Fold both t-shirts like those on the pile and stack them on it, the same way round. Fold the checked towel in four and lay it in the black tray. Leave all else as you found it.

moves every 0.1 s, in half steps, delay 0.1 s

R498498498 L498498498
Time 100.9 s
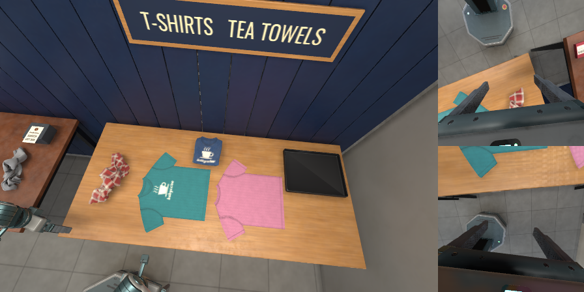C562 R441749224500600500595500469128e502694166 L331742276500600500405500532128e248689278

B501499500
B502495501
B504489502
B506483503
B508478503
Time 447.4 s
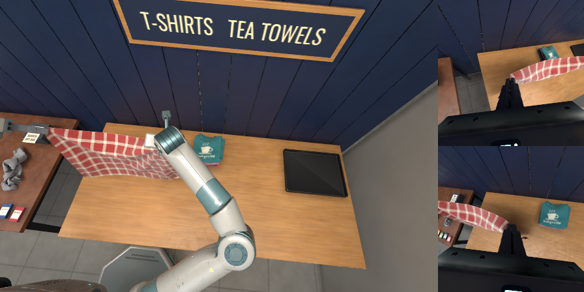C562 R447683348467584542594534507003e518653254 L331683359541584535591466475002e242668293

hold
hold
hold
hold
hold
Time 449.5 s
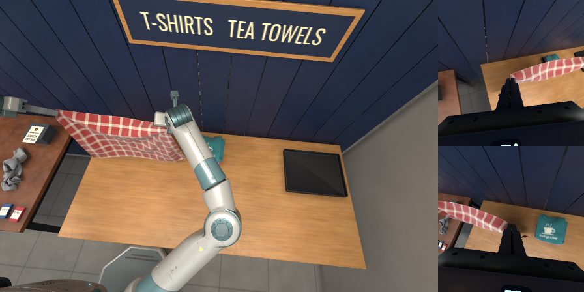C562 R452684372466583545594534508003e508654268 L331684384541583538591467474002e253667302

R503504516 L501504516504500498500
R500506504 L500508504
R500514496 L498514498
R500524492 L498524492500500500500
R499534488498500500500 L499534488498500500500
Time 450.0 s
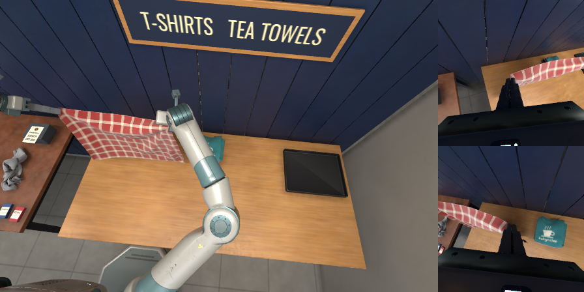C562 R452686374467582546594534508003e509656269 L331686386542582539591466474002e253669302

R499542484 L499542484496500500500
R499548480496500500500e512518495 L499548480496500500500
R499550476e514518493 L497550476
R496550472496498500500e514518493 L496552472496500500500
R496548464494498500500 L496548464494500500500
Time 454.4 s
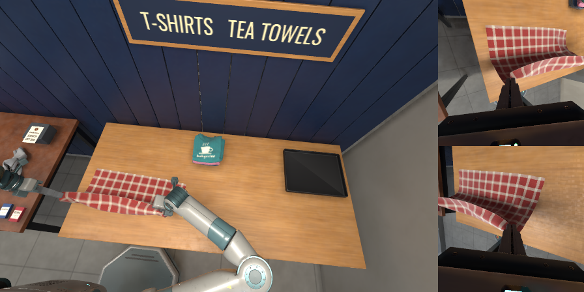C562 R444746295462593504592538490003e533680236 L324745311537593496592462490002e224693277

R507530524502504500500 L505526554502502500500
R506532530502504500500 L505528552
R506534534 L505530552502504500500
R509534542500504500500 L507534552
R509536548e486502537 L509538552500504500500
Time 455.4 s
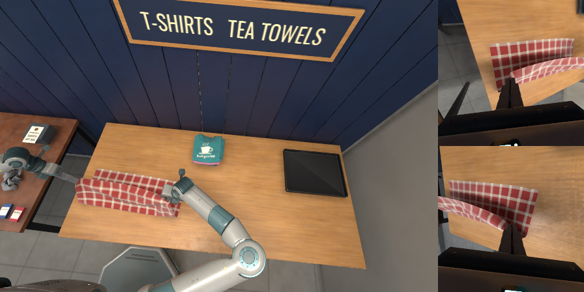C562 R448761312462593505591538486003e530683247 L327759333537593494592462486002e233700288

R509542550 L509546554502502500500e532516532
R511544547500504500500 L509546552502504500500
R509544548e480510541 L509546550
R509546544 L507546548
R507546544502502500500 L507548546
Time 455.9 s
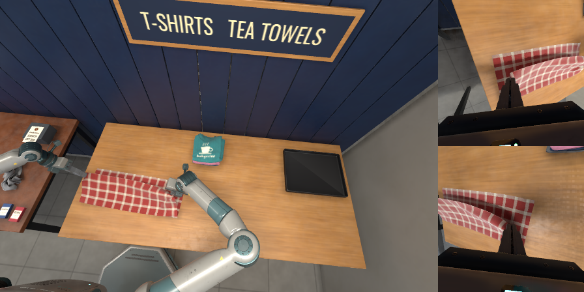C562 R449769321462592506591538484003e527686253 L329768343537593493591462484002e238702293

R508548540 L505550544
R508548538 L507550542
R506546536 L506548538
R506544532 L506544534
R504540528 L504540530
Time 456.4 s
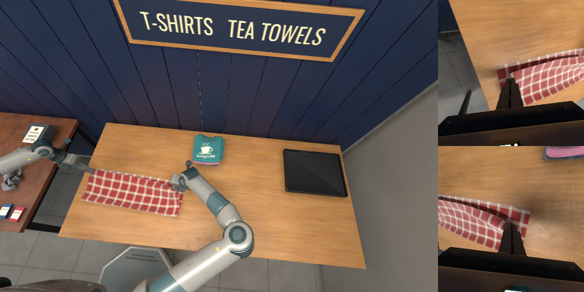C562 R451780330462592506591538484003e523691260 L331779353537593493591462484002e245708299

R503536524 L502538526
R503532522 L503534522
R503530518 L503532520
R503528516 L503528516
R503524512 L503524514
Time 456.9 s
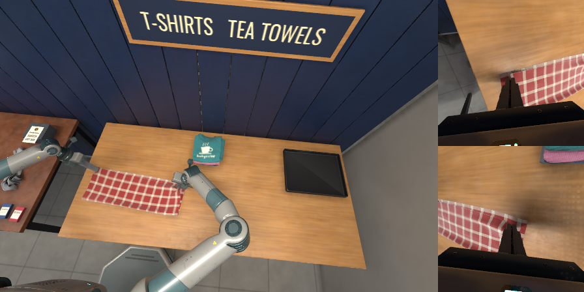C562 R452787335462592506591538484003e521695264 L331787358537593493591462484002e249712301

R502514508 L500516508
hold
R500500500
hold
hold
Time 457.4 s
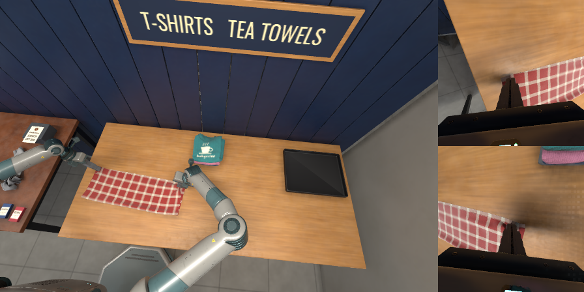C562 R452790337462592507591538484003e520696265 L331790360537593494591463484002e250713301

hold
hold
R498498500 L500498500
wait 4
R502498504
R506498506500500500507e494496508 L498498498500500500510
R506498508 L498498500500500500508
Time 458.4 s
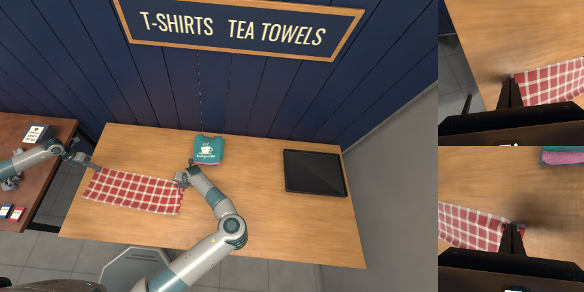C562 R452790337462592507591538484003e520696265 L332790360537593494591463484002e250713301

R504496504500500498509 L498498500500500500507
R504496500 L498496498
R502494498500500500510 L500494498500500500517
R502494498 L498492498
R502492498 L498492498
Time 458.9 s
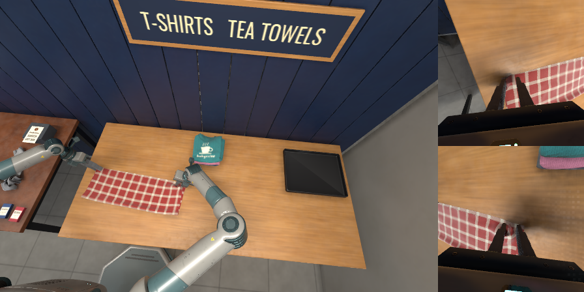C562 R453790338463593506591538484028e520695266 L331790360537593494591463484029e250713301

R506494498 L494494498
R510494497 L490494499
R516494495 L482494501
R522494495 L478494501
R530494494 L470494504
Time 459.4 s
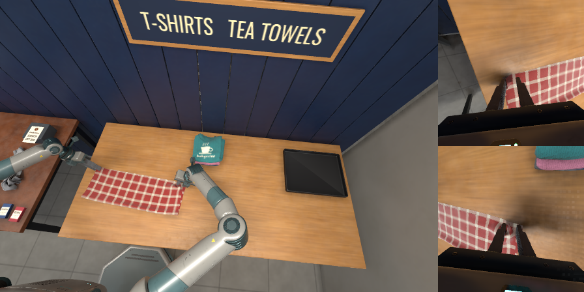C562 R455789338462592506591538484028e520695265 L330789360537593494591463484029e249713301

R536496494 L466494504
R542496491 L460496504
R542496491 L460496504
R532496494 L470498504
L482498501
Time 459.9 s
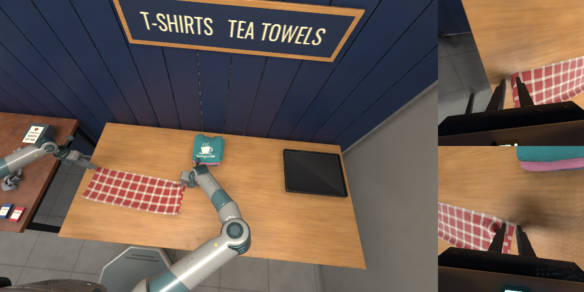C562 R463788337462592506591538484028e523695260 L322788361537593494591463484029e246712298

hold
hold
hold
R496480504 L498486498
R493464512 L494476498
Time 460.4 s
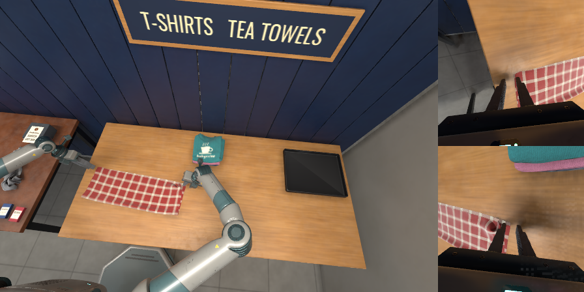C562 R464788337462592506591538484028e524695260 L321788362537593494591463484029e245712298

R487454517 L494470498
R481462517 L494474498500500500503
R465474516e480484531 L500482498500502506500e504496504
R449488517 L504492496499502512500e521484521
R429496518 L512500493499502518500
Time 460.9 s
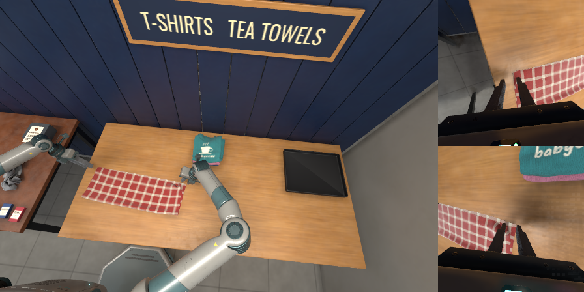C562 R459781341462592506591538484028e521692264 L320784362535594494592465484032e245710299

R417498517 L515502491499502522504
R419500513 L519504487501502522500
R430504510 L521506485499502522500
R452514503 L523506485499502520500
R468528498 L525506484499502522503
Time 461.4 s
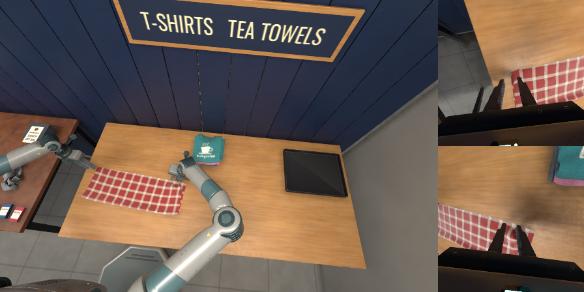C562 R446782344463593506591538484028e516691271 L324785360522597493596477483036e250707303

R484540493 L525506484499502522500
R491542491 L521504487501502522500
R501532490 L517502489501502520500
R510516493 L511500491501502520500
R522506493 L506500494
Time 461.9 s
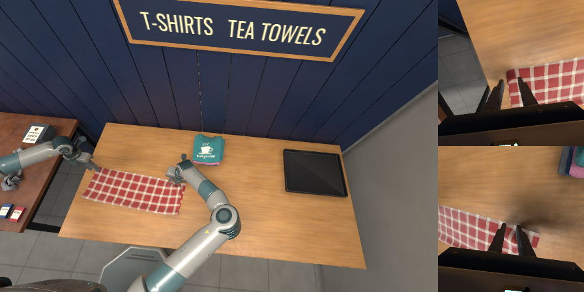C562 R443789343462592506591538484028e514695274 L328786358507599493598492481039e258705308

R532500492
R542498491
R546498491
R548498493e515496481
R548498493e511498485
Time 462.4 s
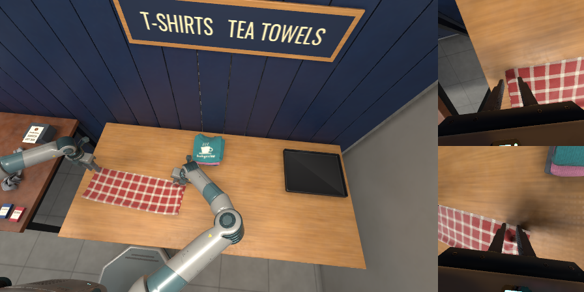C562 R450790342462592506591538484028e517696270 L329786357502600493598496481039e261704310

R546498493
R538496492
R530490492
R524478493
R518462493
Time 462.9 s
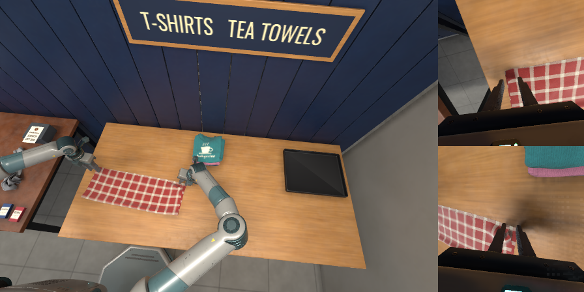C562 R459789340462592506591538484028e520695265 L329786357502600493598496481039e261704310

R512452493
R508460496
hold
hold
hold
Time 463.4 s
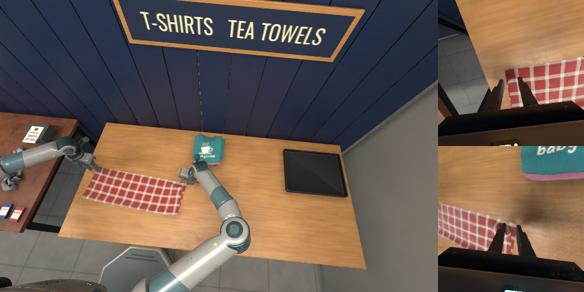C562 R460783340462592507591538484028e522693263 L329786357503600493598496481039e261704310

hold
hold
R490480497
R482464495500500498503
R472452494
R465454490
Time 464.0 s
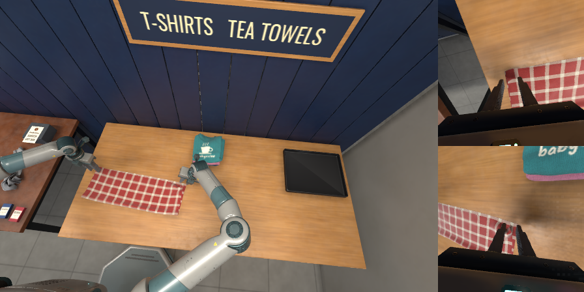C562 R460781340462592506591538484029e522692263 L329786357502600493598496481039e261704310

R453464487502500496500
R441474486502500494500e480472527
R425480483501502490500e472472538
R409484480501502488503e463468548
R392484475501502488500e452468559
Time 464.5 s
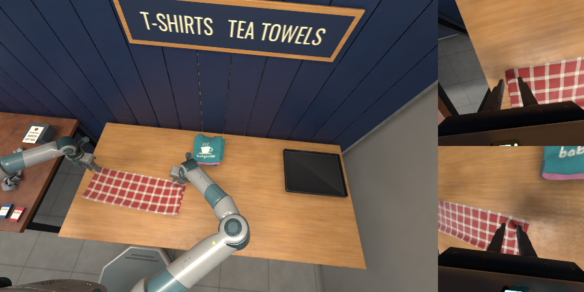C562 R450774338466594507592535484031e520686265 L329786357502600493598496481039e261704310

R382486471501500488500
R372486470501500488500
R364488468501500488503
R358490469501502488500e399466590
R354490469501502488500e385466593
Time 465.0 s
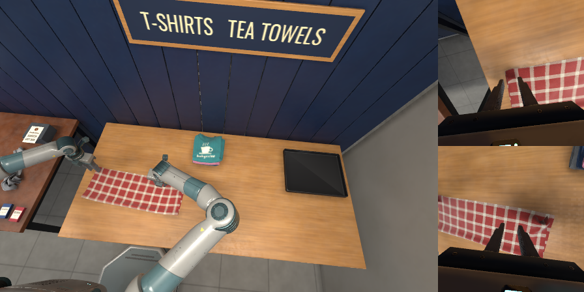C562 R424771332475597508595526483037e505678282 L329786357502600493598496481039e261704310

R354492473501502488500e373466592
R356492475501502488503
R362494478501502488500
R369496482501500488500
R373498488499500488500e360492563
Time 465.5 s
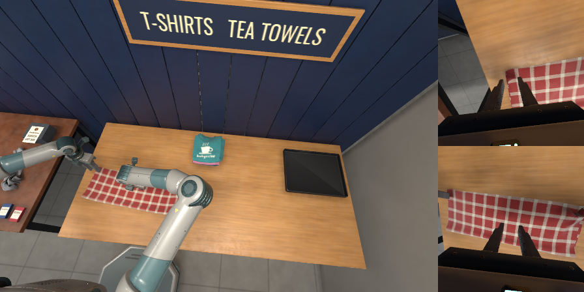C562 R395770327485598509597517482040e478672299 L328786357503600493598496481039e261704310

R375500492499500490500e359494553
R375504494497500490500e358496545
R373506494500500492500
R373508494499500490500
R374512496500500492500
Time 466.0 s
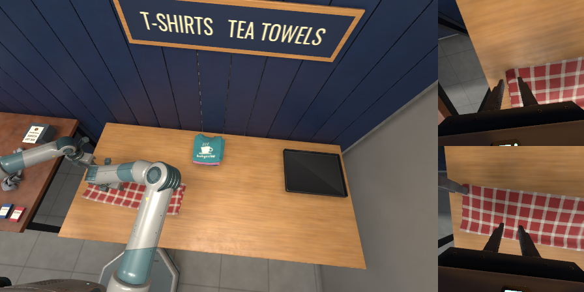C562 R369771326492599508598509482040e449671308 L328786357503600493598496481039e261704310

R376514498499500490500
R380516499500500492500
R388516499499500490500
R398518498500500492500
R410518500500500492500
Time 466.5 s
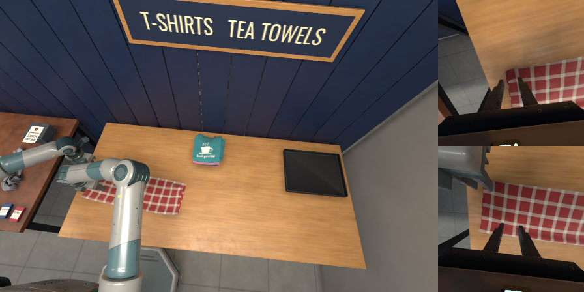C562 R344774326500600507598501481040e421677310 L328786357503600493598496481039e261704310

R422520501500500492500
R434522502e415528487
R444524503
R452526503
R458530503
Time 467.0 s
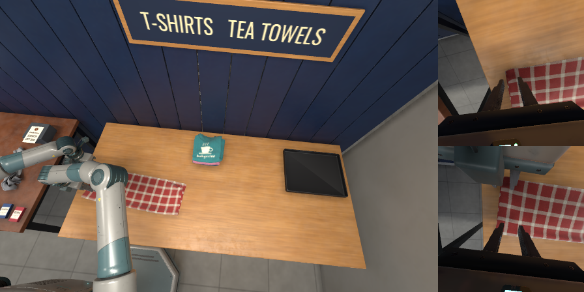C562 R329779327505600506598497481040e404682308 L328786357503600493598496481039e261704310

R466532502
R474532502
R484524499
hold
hold
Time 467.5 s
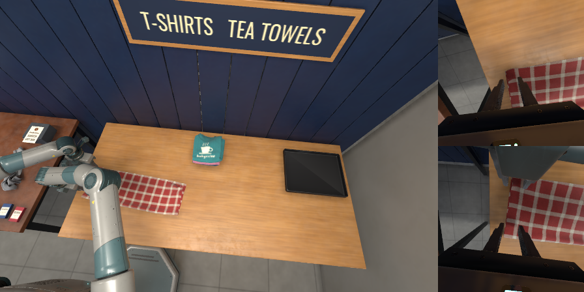C562 R323785327504600506598497481040e398688306 L328786357503600493598496481039e261704310

hold
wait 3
R504498496
hold
hold
hold
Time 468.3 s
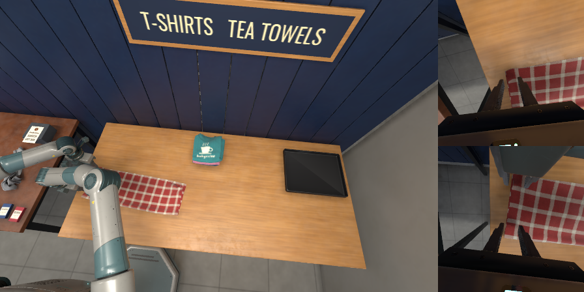C562 R323786327504600506598497481040e398687306 L328786357503600493598496481039e261704310

hold
R504514498 L502512498
R506528498 L502526498
R506538498 L504536496
R506536498 L502534498
R504526498 L502526498
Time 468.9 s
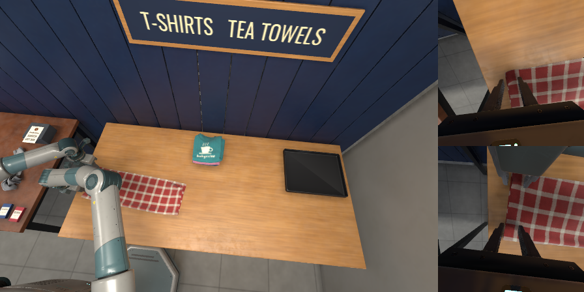C562 R324791327504600506598497481040e398691307 L329791357503600493598496481039e261707310

R504518498e498530502 L502516498
hold
L502502498500500502503
L502502498500500502503
hold
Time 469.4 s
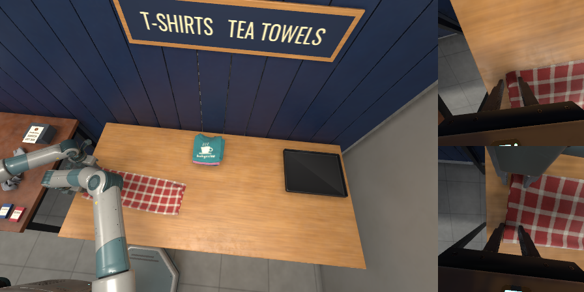C562 R324793327504600506598497481040e398694307 L328793357502600493598496481041e262708310

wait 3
R504502498 L504502498
R506502498500500500493 L506502498500500500495
R508502498 L508502496
R510502497500500500490 L508502496500500500495
R510502497 L510502495
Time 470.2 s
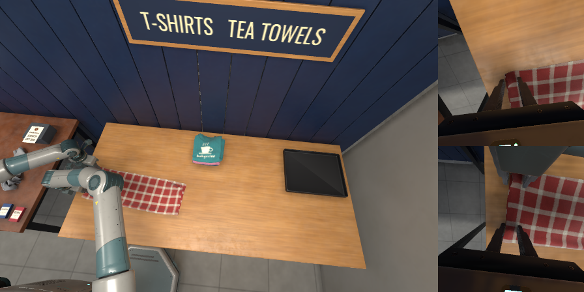C562 R324793327505600506598497481033e399694307 L329793357502600493598496481036e262708310

R510502497500500500497 L510502495498500500494
R512502497 L510502495
R512502497500500500496 L510502495498500502495
R512502497 L510502495
R510502497500502500495 L510502495500500502494
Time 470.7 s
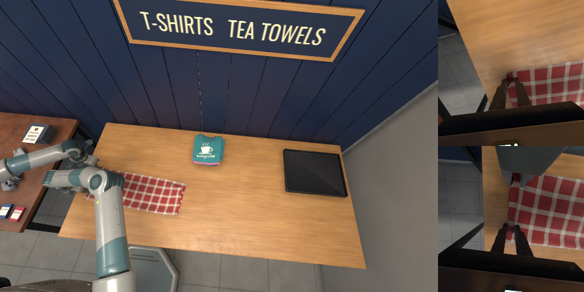C562 R326793326505600506598496481021e400693307 L331793357502600492598496481022e263708311

R510502497 L508502496
R508504498 L508504496
hold
hold
hold
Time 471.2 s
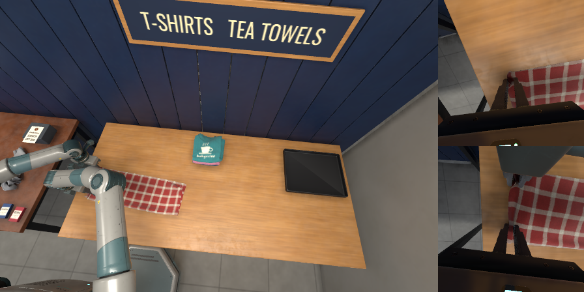C562 R327793326505600506598496481016e401693308 L332793357502600493598497481016e264708311

R504502498500500500496 L502504498500500500496
hold
L502504498
hold
R504504498502500502494 L502504498500500500493
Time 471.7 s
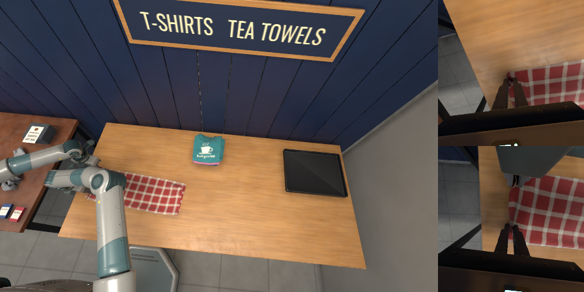C562 R327793326505600506598496481012e401693308 L332793356502600493598497481014e264708311

R504504498502500502494 L502504498500500500493
hold
R502504498500500500500
hold
hold
hold
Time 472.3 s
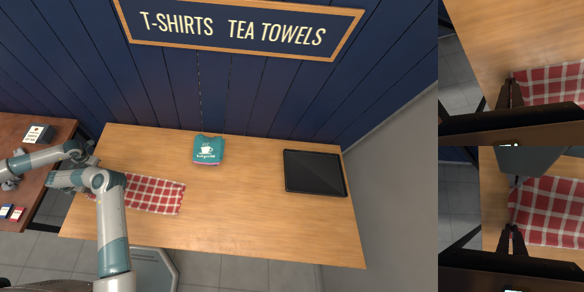C562 R327793326504600506598497481009e402693308 L332793356502600493598496481005e264708311

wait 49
R502488498 L500488500
R504472498 L502472500
R504456498 L502456500
R504444496 L504444498500500500495
R504438496 L502438496
R502434496 L502436496500500502500
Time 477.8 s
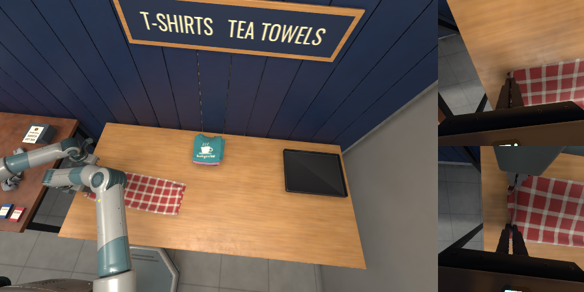C562 R328787326504600506598497481008e403687308 L332787357502600493598496481002e263704311

R502434498 L500432498
R500432498 L502430498
R502428498500500502500 L502428498
R502426498 L502426498e502458504
R502422498 L502424496500500502500
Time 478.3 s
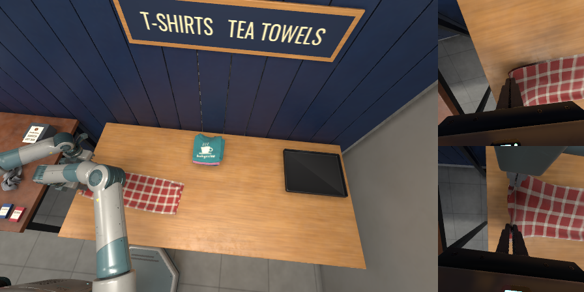C562 R328773326504600507598498481008e406679308 L332773357502600493598497481002e263697311

R502420498 L502420498
R502416498500500502500 L502416498
R502414498 L502414498500500502500
R502412498 L502410498
R500408496 L502408498
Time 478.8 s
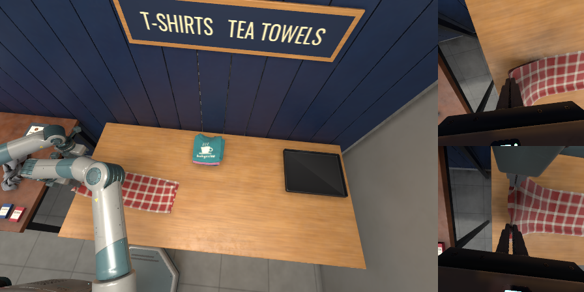C562 R328759326503600507598499481008e408672307 L332759357501600493598498481002e263690311

R502406498500500502500e503448488 L502406496500500502500
R500402498 L502402498
R502400498 L502398498500500502500
R502396496 L502396498
R502392496 L502392498500500502500
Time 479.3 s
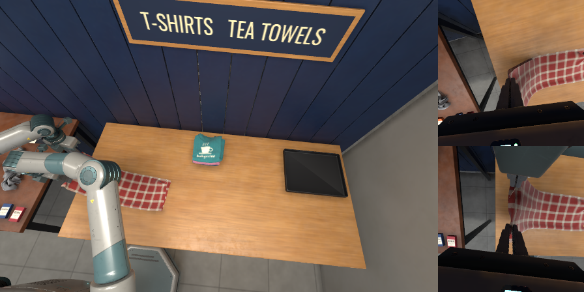C562 R327738326502600507598500481008e409659303 L332738357500600493598499481002e264678311

R502394498500500502500 L502396496
R502424498 L502422496
R502456498
L502484498
R502496498
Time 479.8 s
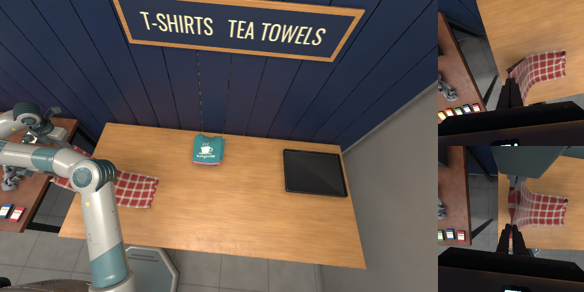C562 R328722326501600507598501481008e410652301 L332722356499600493598499481002e266671310

hold
hold
hold
hold
L504498496
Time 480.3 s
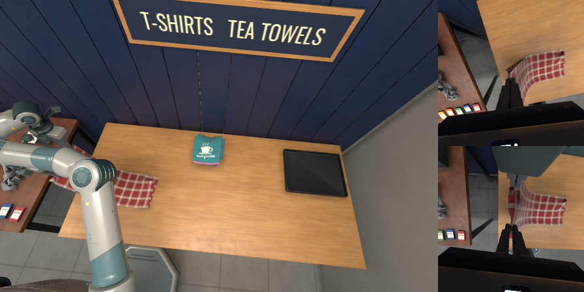C562 R328722326501600507598500481008e410652301 L332722356499600493598499481002e266671311

R502498496 L506498496
hold
hold
hold
hold
hold
